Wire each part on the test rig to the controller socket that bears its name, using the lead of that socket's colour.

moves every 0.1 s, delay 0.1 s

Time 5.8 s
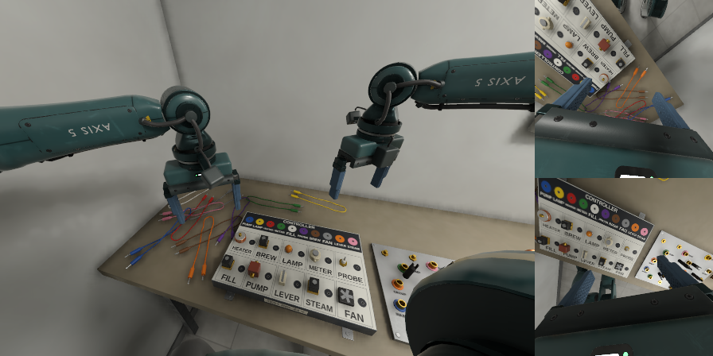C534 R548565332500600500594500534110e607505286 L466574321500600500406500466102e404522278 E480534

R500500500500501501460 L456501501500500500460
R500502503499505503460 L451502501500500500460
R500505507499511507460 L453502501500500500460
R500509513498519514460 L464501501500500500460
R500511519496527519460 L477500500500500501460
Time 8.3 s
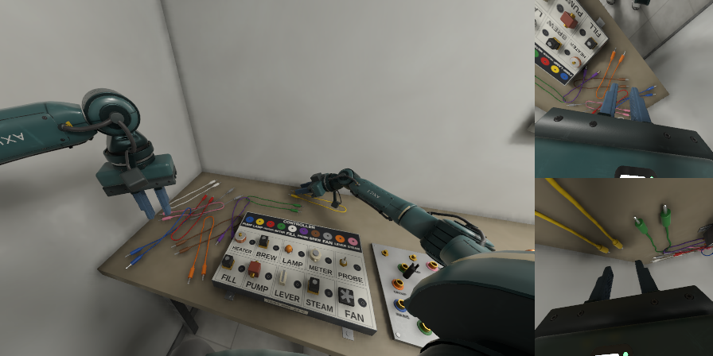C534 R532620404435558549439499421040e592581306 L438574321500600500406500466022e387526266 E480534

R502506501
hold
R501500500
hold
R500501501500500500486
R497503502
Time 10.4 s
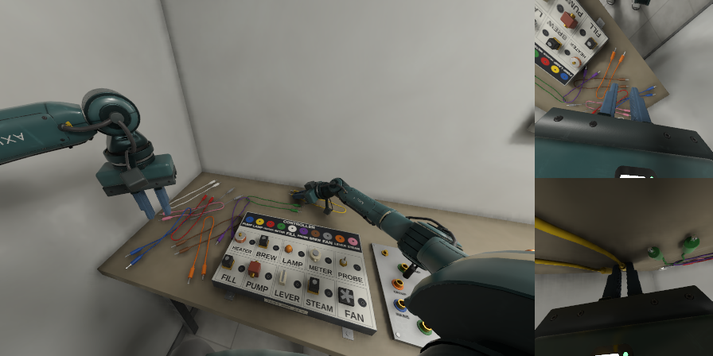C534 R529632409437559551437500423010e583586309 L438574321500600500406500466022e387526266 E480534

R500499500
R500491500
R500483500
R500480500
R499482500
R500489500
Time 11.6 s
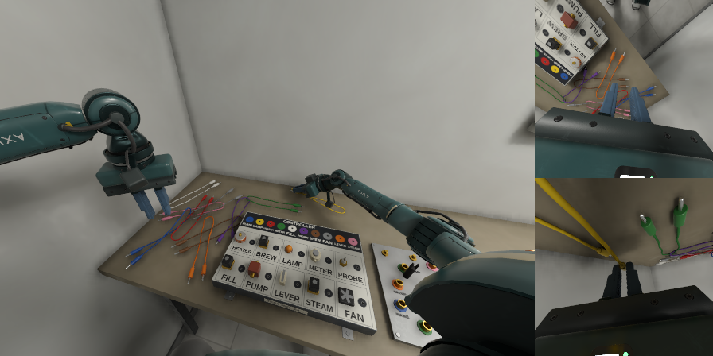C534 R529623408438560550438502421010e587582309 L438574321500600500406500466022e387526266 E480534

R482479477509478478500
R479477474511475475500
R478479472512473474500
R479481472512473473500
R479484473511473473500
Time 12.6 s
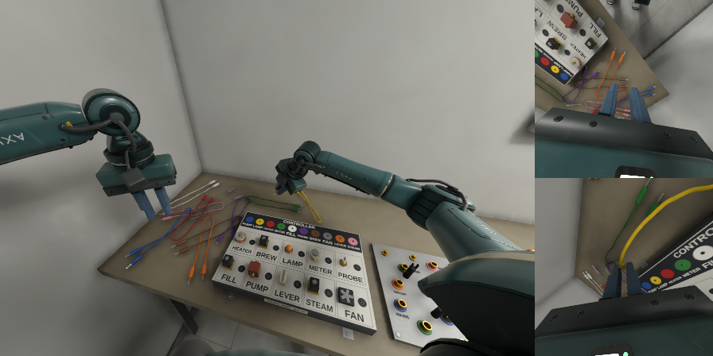C534 R508605381472589537549546426010e584567319 L438574321500600500406500466022e387526266 E480534

R479497475511474473500
R479500475512474473500
R479502476512474474500
R481508479510476477500
R484514483508480480500
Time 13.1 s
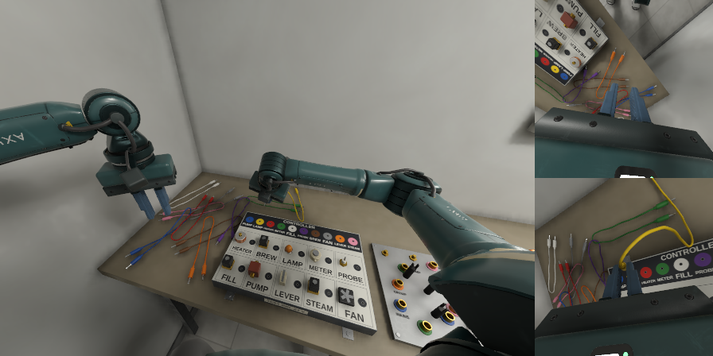C534 R497604368497587549594520471010e572563325 L438574321500600500406500466022e387526266 E480534

R490521488506487487500
R495523494503494494500
R498518498
R499511499
R500505500500500500500
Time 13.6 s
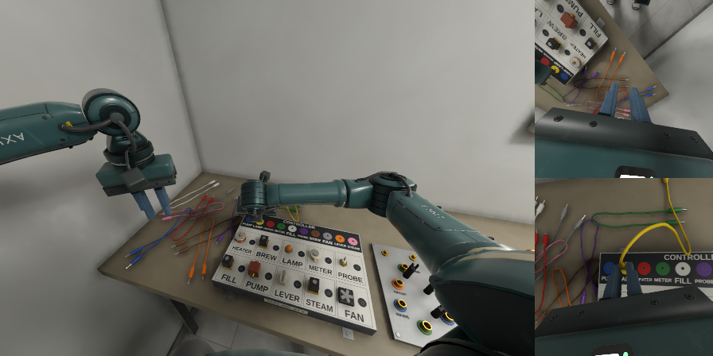C534 R492614363504582557600500493009e564565326 L438574321500600500406500466022e387526266 E480534

hold
R500500500
hold
hold
hold
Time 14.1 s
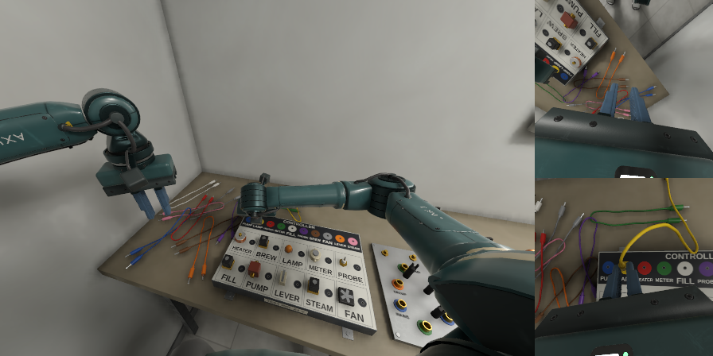C534 R492615363504582557600500493010e564566326 L438574321500600500406500466022e387526266 E480534

hold
hold
hold
hold
R500501500
R500502501501500499500
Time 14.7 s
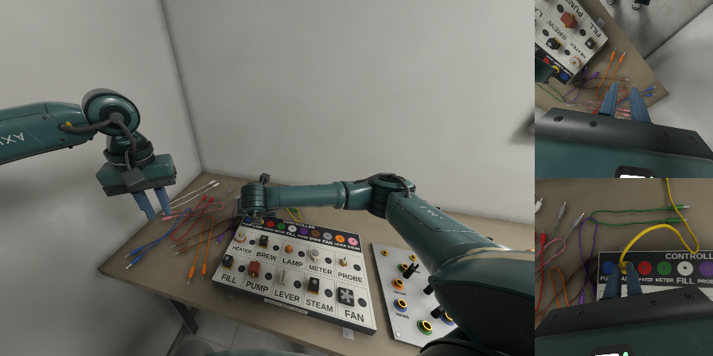C534 R492615363504582557600500493010e564566326 L438574321500600500406500466022e387526266 E480534

R500504502502500499500
R500505502503500499500
R500505501503500498500
R500505501502500498500
R501505502502500499500
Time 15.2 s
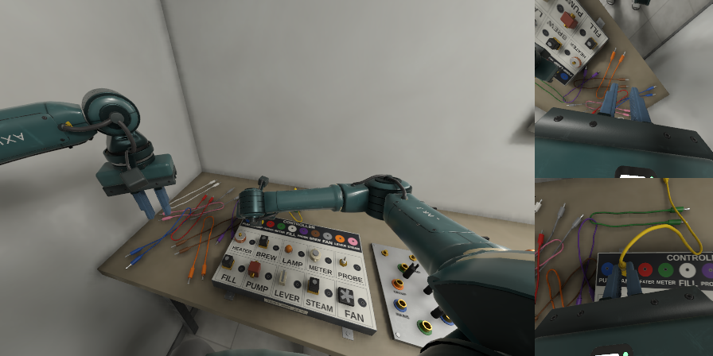C534 R492617363506580560600498493010e563567326 L438574321500600500406500466022e387526266 E480534

R501505501
R500505500
R500505500
R500506500
R500507500
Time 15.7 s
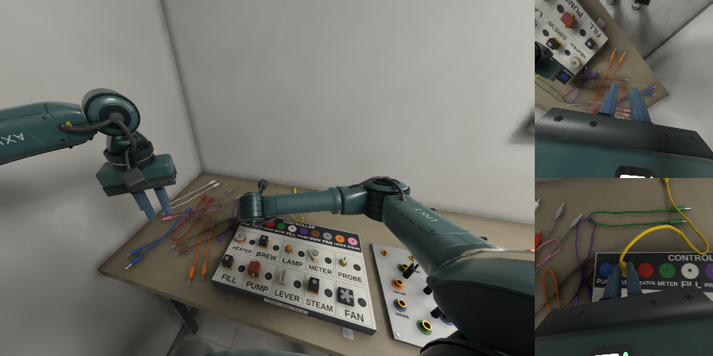C534 R492620364506579561600497493010e563568326 L438574321500600500406500466022e387526266 E480534

R500501501
R500497501
hold
hold
hold
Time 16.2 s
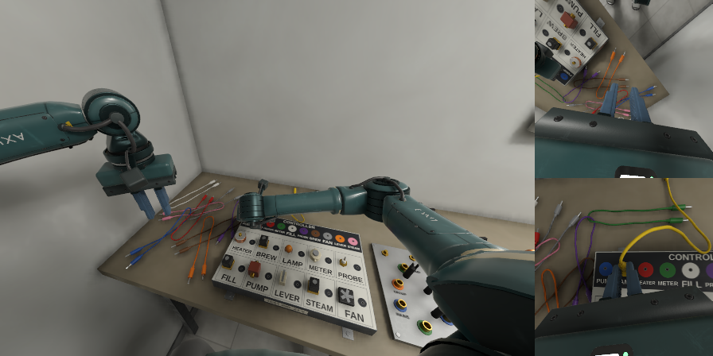C534 R492620364506579561600497493010e563568326 L438574321500600500406500466022e387526266 E480534

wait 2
R500499501
R500498501
R500500501
R500503500
R500505500
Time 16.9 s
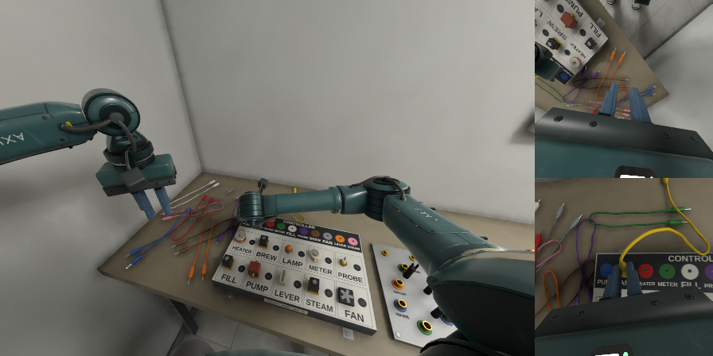C534 R492619364506579561600497493010e563568326 L438574321500600500406500466022e387526266 E480534

R500507500
R500509500
R500501501500500500500
R501501501499500500500
hold
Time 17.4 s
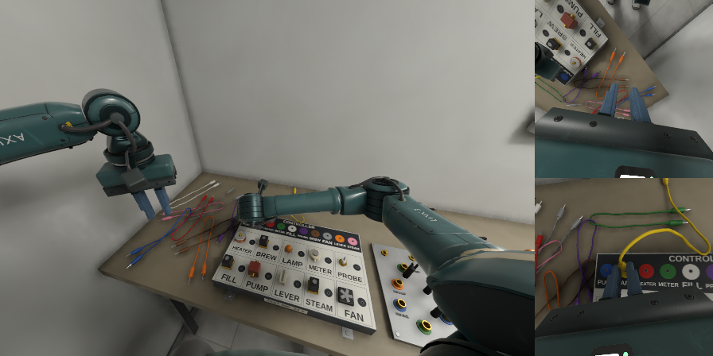C534 R492619364506578563600498493011e562568326 L438575321500600500406500466022e387526266 E480534

hold
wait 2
R500501499499500499500
R500502499
R500503500
R500504500
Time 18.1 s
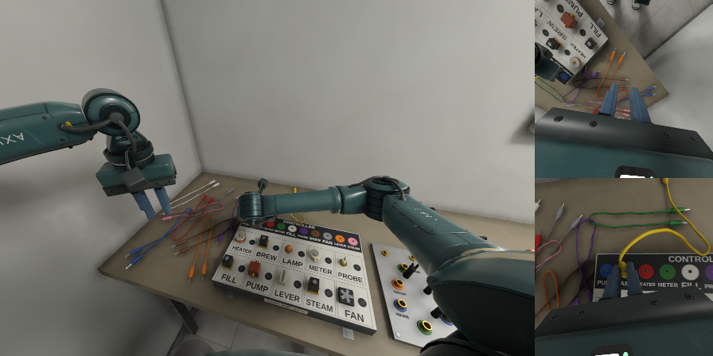C534 R492619364507578562600497493011e562568326 L438574321500600500406500466022e387526266 E480534

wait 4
R501504500
hold
R500504499
hold
R499504499
R499504500
hold
R499504501
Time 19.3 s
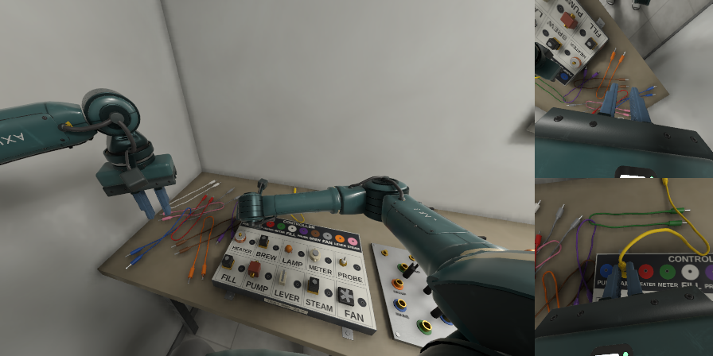C534 R492619365507578562600497493011e562568326 L438574321500600500406500466022e387526267 E480534

hold
R500504502
hold
R501504502
R502504502
R502504501
R503504501
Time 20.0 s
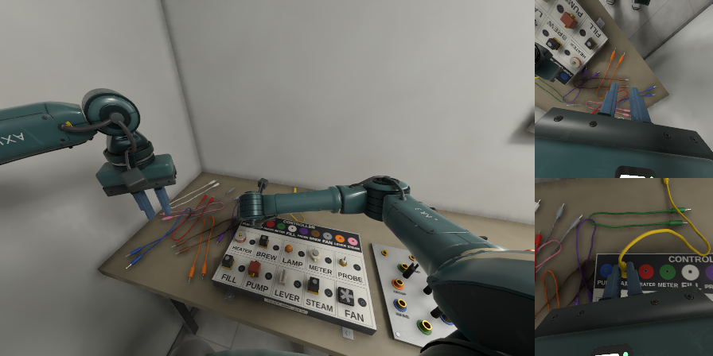C534 R492619365506579561600497493011e563568326 L438574321500600500406500466022e387526267 E480534

R503504500
hold
R502504499
R502504498
R502505498
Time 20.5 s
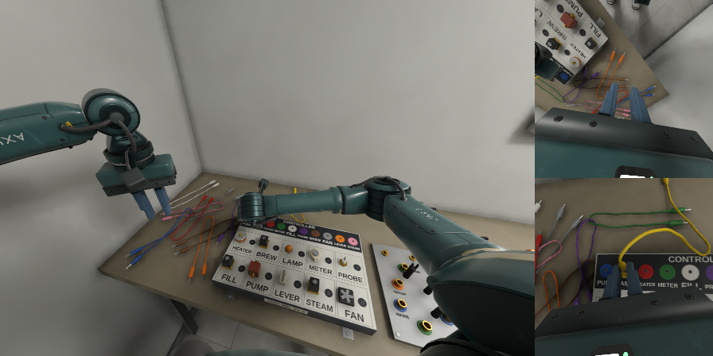C534 R492619364506578562600498493011e563568326 L438574321500600500406500466022e387526266 E480534

R500505498
R499505498
R498505498
hold
R497504499
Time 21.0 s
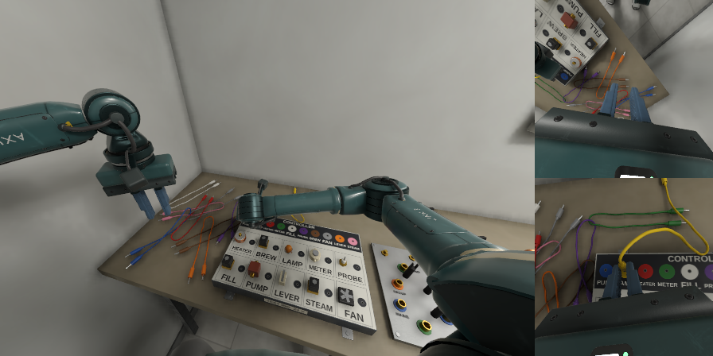C534 R492619364507578563600497492011e562568326 L438574321500600500406500466022e387526266 E480534

R496504499
R495504500
R496504501
R500503501
hold
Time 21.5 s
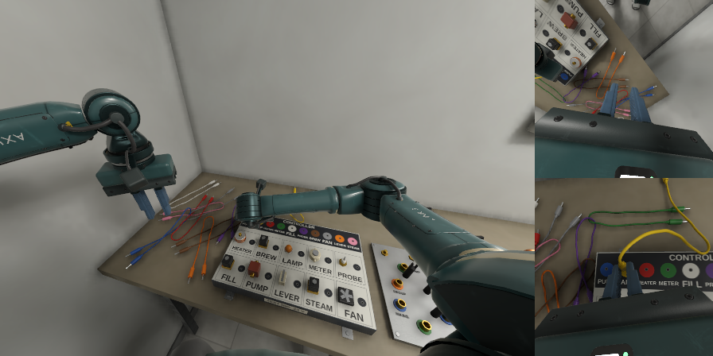C534 R491620364508579561600496492011e561568327 L438574321500600500406500466022e387526267 E480534

R501503501500501501500
hold
R500504501499501500500
R500505500
R500505501500501500500
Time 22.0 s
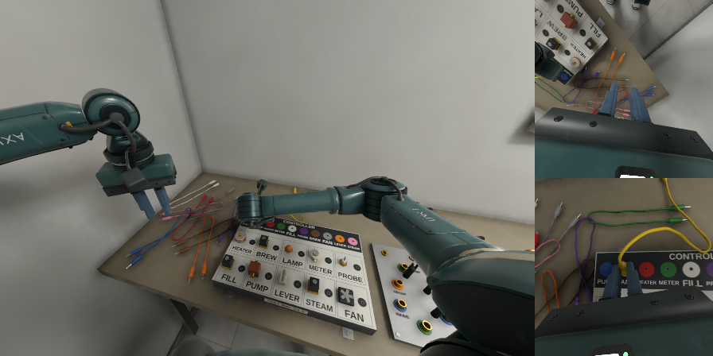C534 R492620364508579561600497491011e561568326 L438574321500600500406500466022e387526266 E480534

R500503500
R501505500
R501507500500500499500
R501507500
R501508500
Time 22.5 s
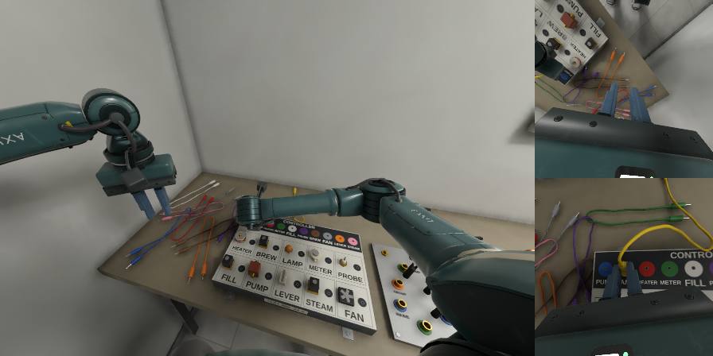C534 R492622364509578562599497490011e561569326 L438574321500600500406500466022e387526266 E480534

R501510500
R501511500
R501512500499500499500
R501512500
R502511500499500499500
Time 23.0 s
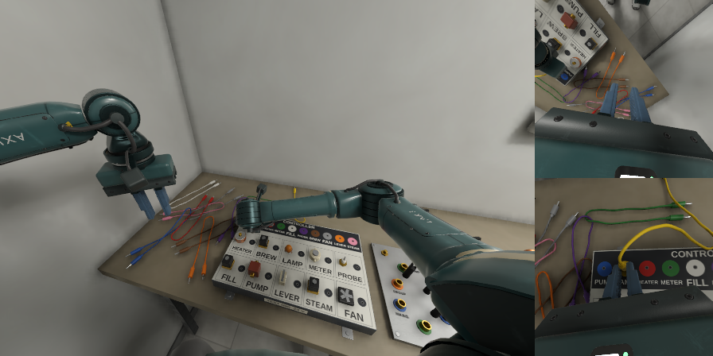C534 R492623364509577563599496490011e560570326 L438574321500600500406500466022e387526267 E480534

R502511500
R502513500499500499500
R502513500499501499500
R502514500499501499500
hold
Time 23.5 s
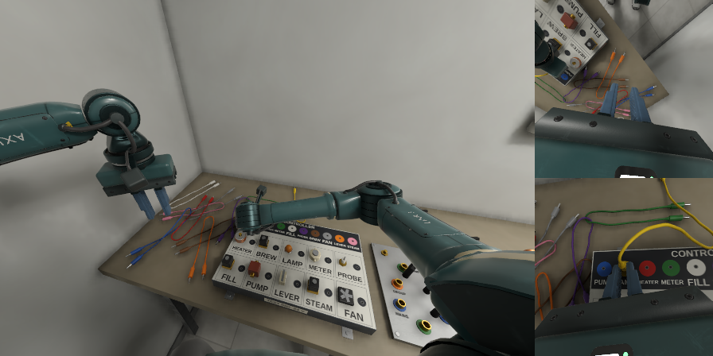C534 R492623364510575565599496489011e560570326 L438574321500600500406500466022e387526267 E480534

R502514500498500499500
R500501502500500500500
hold
hold
hold
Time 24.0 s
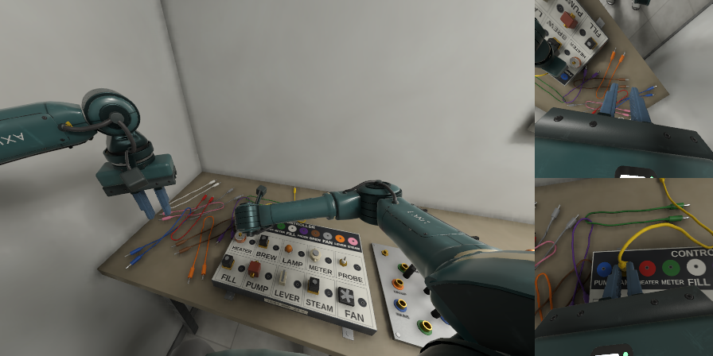C534 R492623364510575566599496489011e560570326 L438574321500600500406500466022e387526266 E480534

hold
R500500501
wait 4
R500500500
hold
hold
hold
R500500500500500500510
R500500500500500500506
hold
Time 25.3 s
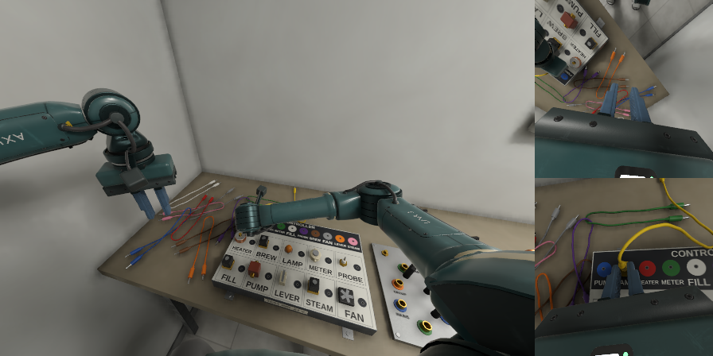C534 R492623364510575566599497489018e560570326 L438574321500600500406500466022e387526266 E480534

hold
R500499499
R499497498
R499491495
R498480490
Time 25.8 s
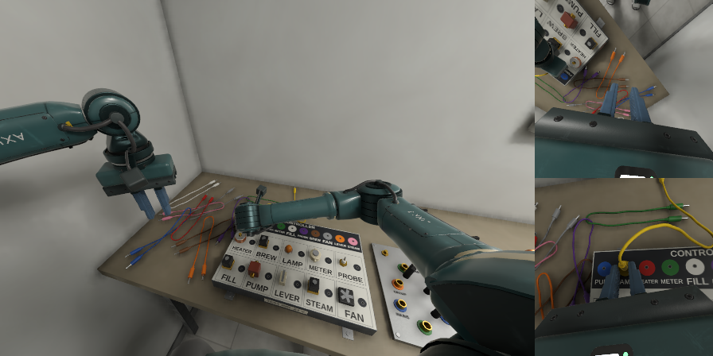C534 R492622363510575566599496489017e560570326 L438574321500600500406500466022e387526266 E480534

R499472489500502501523e500484505
R501471495501507505500e500479506
R504476502502513510500e502481505
R507485512503520516500
R509494519504525521500
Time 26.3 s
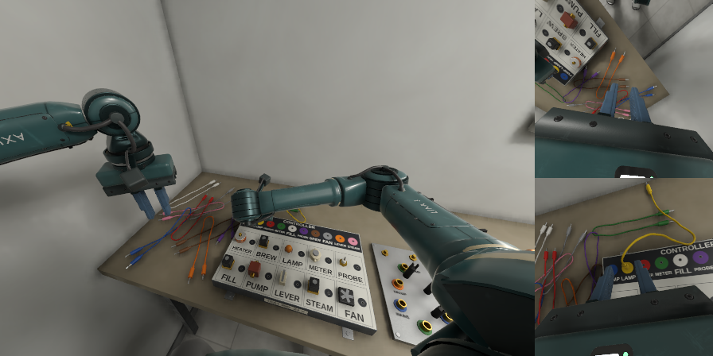C534 R492609361511574566597508475040e560562328 L438574321500600500406500466022e387526266 E480534

R511499522505528523500
R511500523506528523500
R512500523506528524500
R513501523506528524500e507504497
R513501523507528524500e506501498
